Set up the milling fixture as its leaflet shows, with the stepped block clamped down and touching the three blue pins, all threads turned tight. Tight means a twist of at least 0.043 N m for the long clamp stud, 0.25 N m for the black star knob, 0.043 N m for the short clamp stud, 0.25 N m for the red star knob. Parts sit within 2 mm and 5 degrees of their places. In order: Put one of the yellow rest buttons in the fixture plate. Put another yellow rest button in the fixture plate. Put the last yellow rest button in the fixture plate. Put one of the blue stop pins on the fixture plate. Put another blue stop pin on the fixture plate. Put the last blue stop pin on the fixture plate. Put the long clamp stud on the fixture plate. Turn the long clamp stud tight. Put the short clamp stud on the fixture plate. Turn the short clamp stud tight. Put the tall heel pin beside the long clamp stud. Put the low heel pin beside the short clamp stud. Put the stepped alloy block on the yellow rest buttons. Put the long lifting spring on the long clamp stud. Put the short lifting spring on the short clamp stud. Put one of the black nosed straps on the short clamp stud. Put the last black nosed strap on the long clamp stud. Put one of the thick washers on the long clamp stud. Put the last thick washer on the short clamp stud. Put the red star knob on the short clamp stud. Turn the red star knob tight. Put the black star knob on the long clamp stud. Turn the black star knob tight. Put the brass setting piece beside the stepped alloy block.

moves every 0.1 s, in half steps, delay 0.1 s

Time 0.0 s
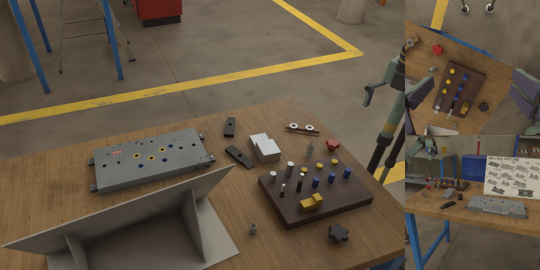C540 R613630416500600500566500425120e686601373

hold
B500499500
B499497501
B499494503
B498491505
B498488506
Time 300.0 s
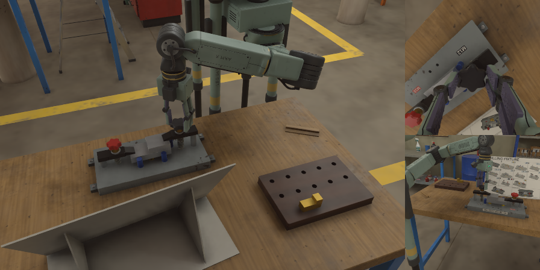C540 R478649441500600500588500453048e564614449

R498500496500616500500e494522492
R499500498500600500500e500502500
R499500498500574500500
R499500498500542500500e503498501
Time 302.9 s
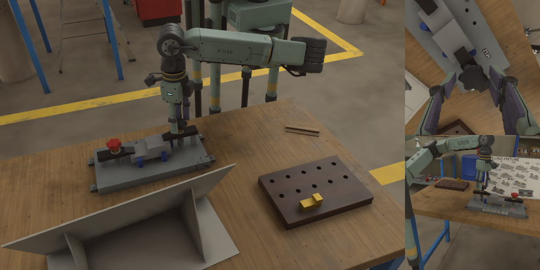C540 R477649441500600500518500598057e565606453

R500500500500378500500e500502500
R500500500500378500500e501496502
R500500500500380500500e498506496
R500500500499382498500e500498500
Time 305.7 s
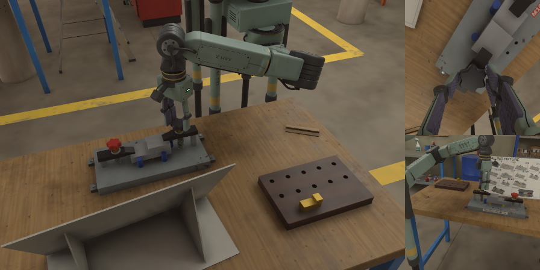C540 R477649441500600500426500567048e564614449

R502500499500622500500e500500500
R502500499500620500500e500498500
R504500498500620500500e500498500
R503500497500622500500e502492504
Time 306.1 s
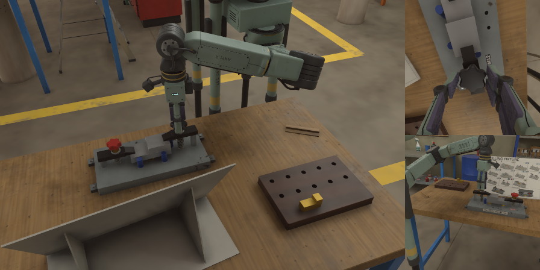C540 R477649441500600500503500600048e564614449

R503500497500622500500
R503500497500622500500e501496502
R503500497500620500500
R502500495500618500500e501494502
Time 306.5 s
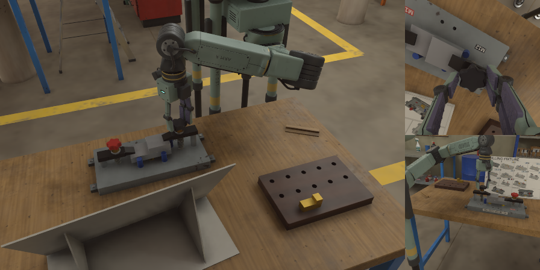C540 R477649441500600500578500562048e564614449

R502500495500620500500e501496502
R500500496498618501500e500498500
R500500496498620501500e500498500
R500500496498620501500
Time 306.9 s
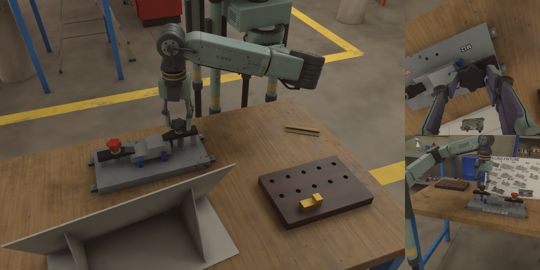C540 R478650441500600501599500483048e564614449

R500500496498612501500e502492504
R500500496498588501500
R498500496498570501500
R498500496498554501500
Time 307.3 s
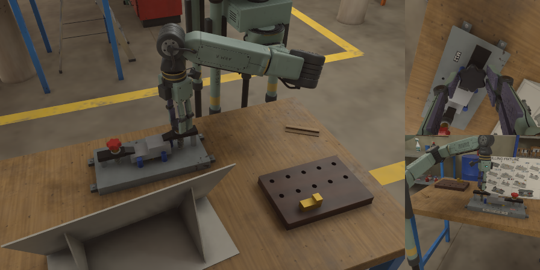C540 R478650441500600500564500423048e564614450

R498500496498544501500
R498500496500536500500
R498500496500530500500
R498500496498522501500
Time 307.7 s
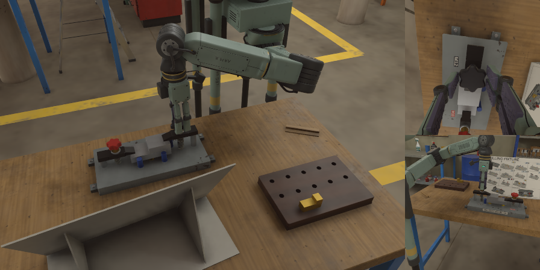C540 R478650441501600501540500408048e563617449

R498500496498516501500
hold
hold
R499500498498504501511
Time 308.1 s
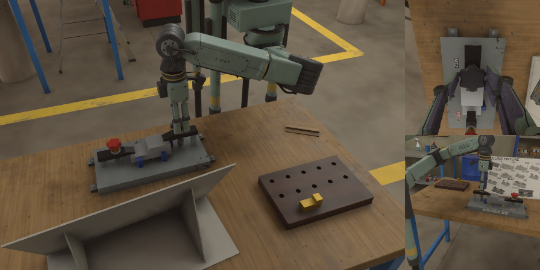C540 R478650441501600500533500405048e563617448

hold
hold
hold
R500496500
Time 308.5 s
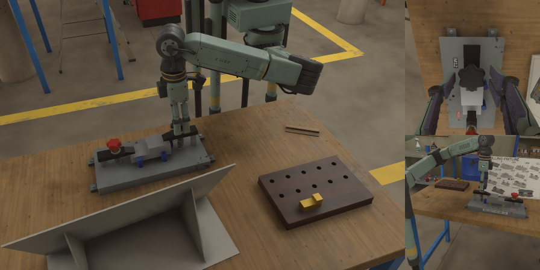C540 R478650441500600500531500405059e563617448

R502480499501498502500
R508462494500494500500
R533462476500482500500
R562476457500468500500
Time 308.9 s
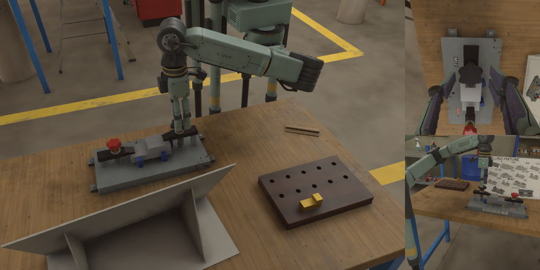C540 R479645440500600500534500406059e563616449

R582496444500458500500
R589510439500452500513
R591518438500450500500e574506519
R591520438500452500500e569504522
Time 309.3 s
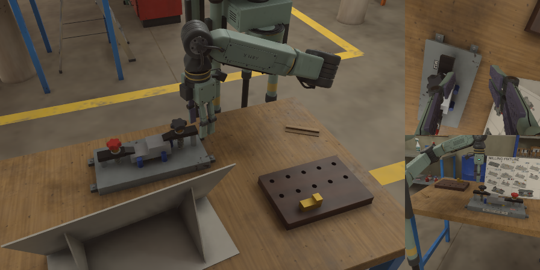C540 R495644429500600500561500421061e575615452

R589520439500454500500e561500523
R589522439499454498500e558484531
R591522438499452498500e551482532
R589520439500452500500e544494524
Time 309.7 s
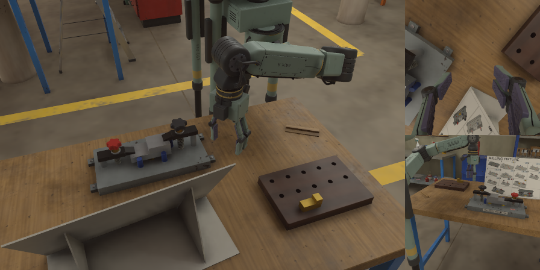C540 R514649416500600500584500445072e588615457

R589522439500454500500e539506520
R589522439499454498500
R589522439499452498500
R591522438500452500500
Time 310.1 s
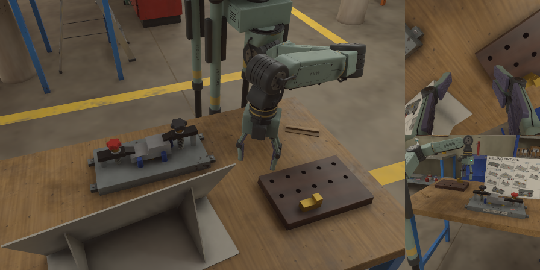C540 R533653403500600501597500476072e597615461

R589522439498454501500
R589522439497454499500
R585520440499454498500
R577518446499458498500
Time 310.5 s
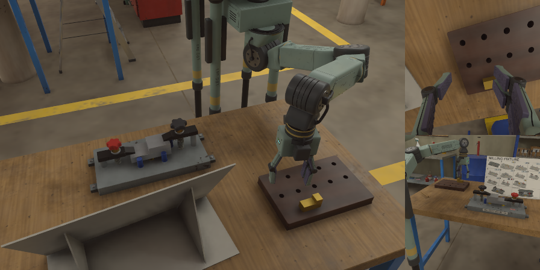C540 R551658391500600500599500510072e601617463

R560514458499468498500
R541510473497478499500
R518504487
hold
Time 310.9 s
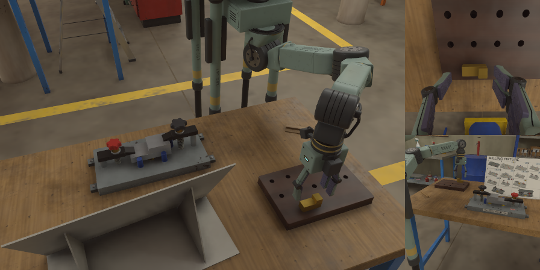C540 R563660383500600500595500531072e601619463

R499500498500500500500
hold
hold
R498512501
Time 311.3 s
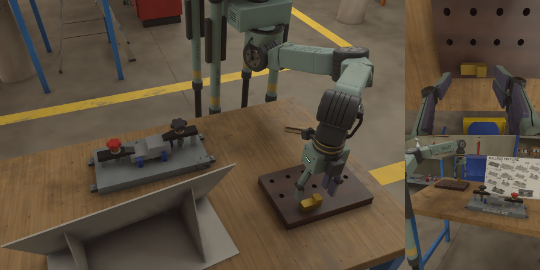C540 R563660383500600500595500531072e601619463

R500526500
R501538502
R501540502
R499536503
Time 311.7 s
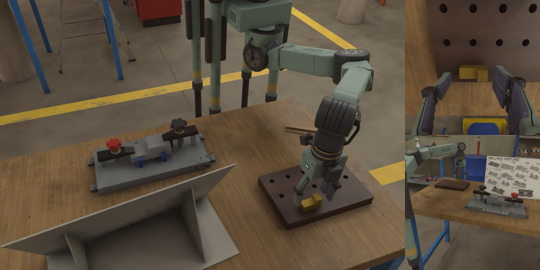C540 R563666383500600500595500531072e602621463

R500526500
R500514500
hold
hold
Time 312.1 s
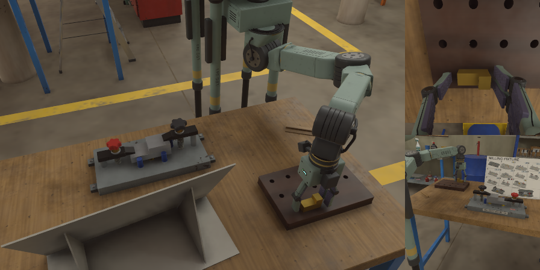C540 R563670383500600500595500531072e603624463

R500500500500500500467
hold
hold
hold
hold
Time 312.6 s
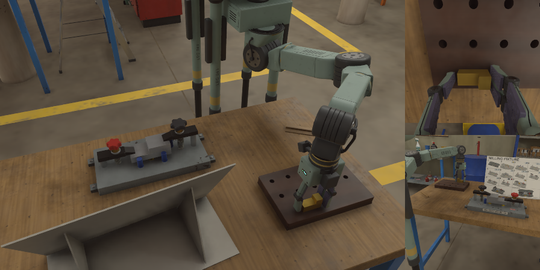C540 R563670383500600500595500531056e603624463

hold
hold
hold
hold
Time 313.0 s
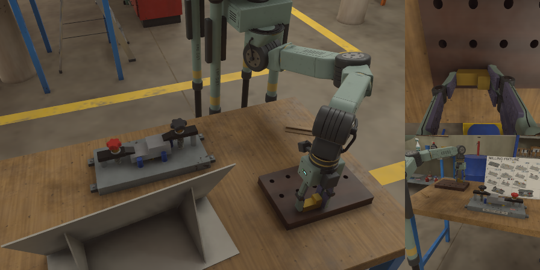C540 R563670383500600500595500531052e603624463

hold
R498478501
R493456503
R467440519
R436440537
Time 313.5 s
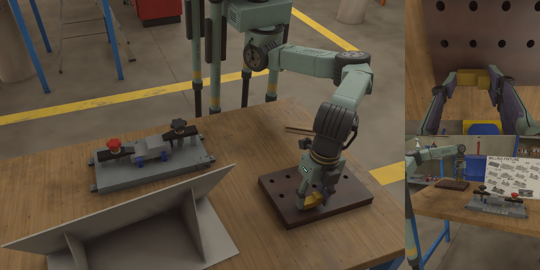C540 R563667383500600500595500531051e602622463

R415452549
R406464555
R403472557
R401472557
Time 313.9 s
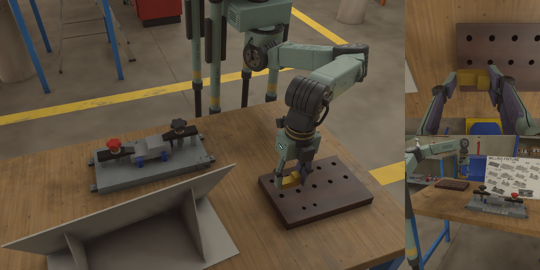C540 R547657392500600500595500531051e600616463

R399472558
R401472557
R402472559
R403472557
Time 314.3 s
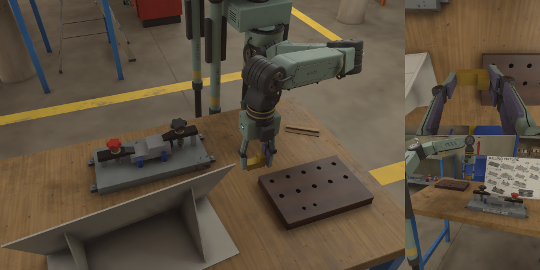C540 R526651404500600500595500531051e593611461

R399472558
R403474557
R401472557
R403472557
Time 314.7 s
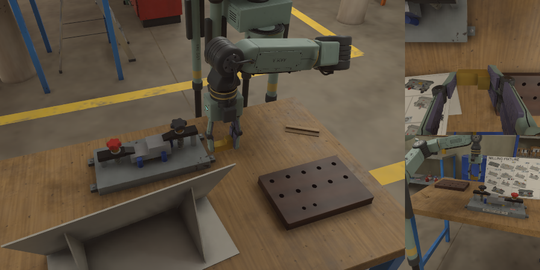C540 R506646416500600500595500531051e583607458

R401472557500502500500
R401472557
R400476560e421490489
R402484559e419506486
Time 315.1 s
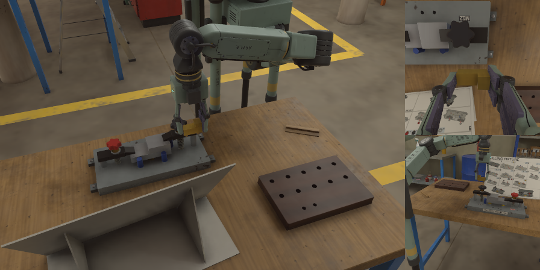C540 R485641427501600500595499530051e568602456

R403504557
R409524551
R415548549
R422568546
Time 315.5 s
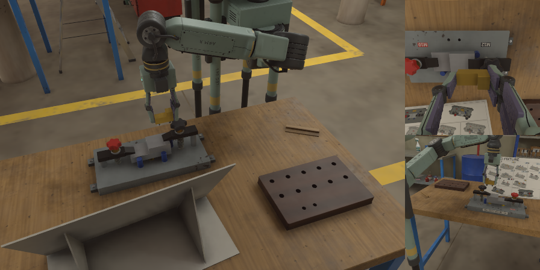C540 R465641439501600500595499530051e551603453

R437582537
R452586530
R474570516
R490550507
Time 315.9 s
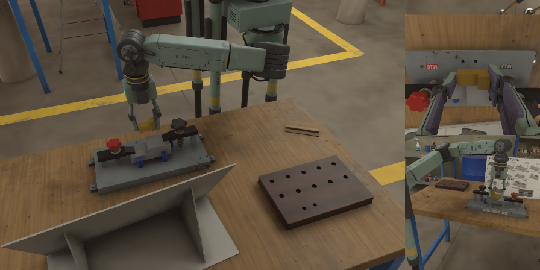C540 R451657447501600500595499530051e540609451

R500524500
R502508499
hold
hold
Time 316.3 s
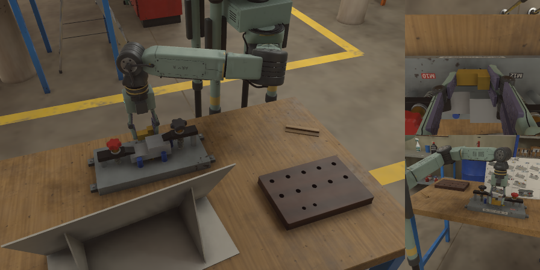C540 R450664448500600500595500530051e540612450

hold
R500506500
R498516501500498500500
R498520501
R500516500
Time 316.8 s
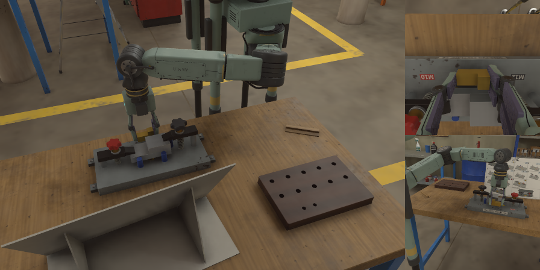C540 R450666448500600500595500531051e540613450

R502516499
R502520499
R500514500
hold
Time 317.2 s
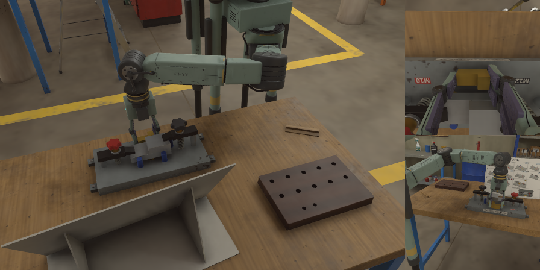C540 R450670448500600500595500531051e540614449

hold
R500502500500500500512
hold
hold
hold
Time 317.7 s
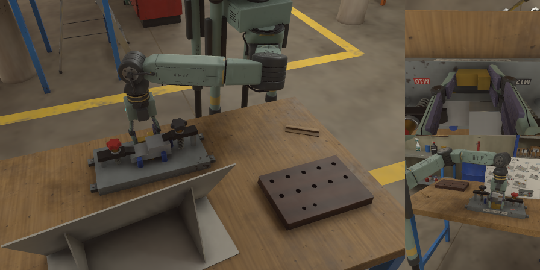C540 R450670448500600500595500531057e540615449

hold
hold
R500488500
R500468500
R500442500
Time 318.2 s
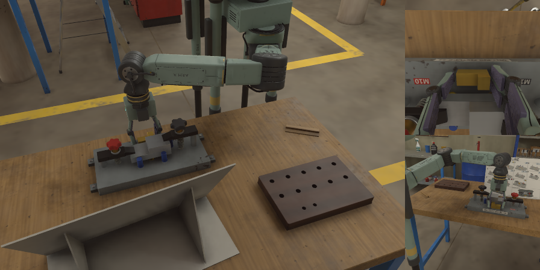C540 R450670448500600500595500531064e540615449

R500418500
R500402500
R500400500
R498414501
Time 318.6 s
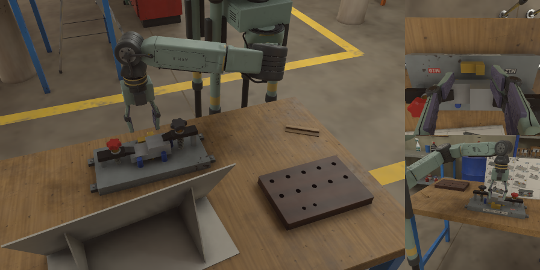C540 R450654447500600500595500531064e539608452

R498440501
R500466500
hold
R500498500
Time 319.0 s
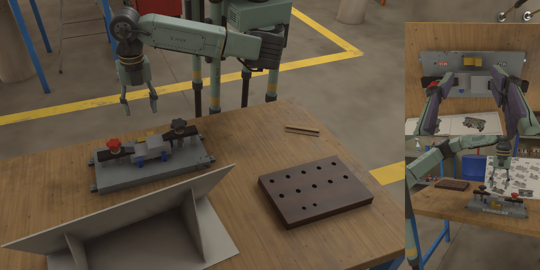C540 R450640448500600500595500531064e537602455

R500500500
hold
hold
hold
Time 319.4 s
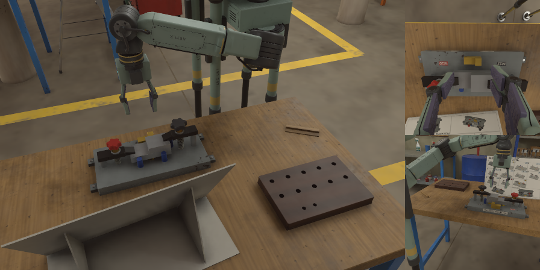C540 R450640448500600500595500531064e537602455

hold
hold
hold
hold
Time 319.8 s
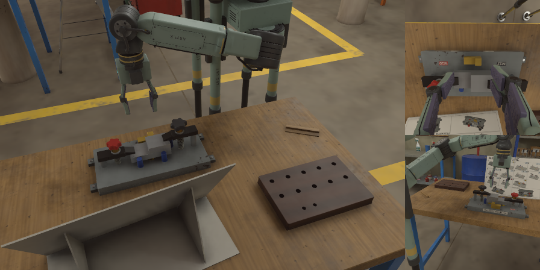C540 R450640448500600500595500531064e537602455

done
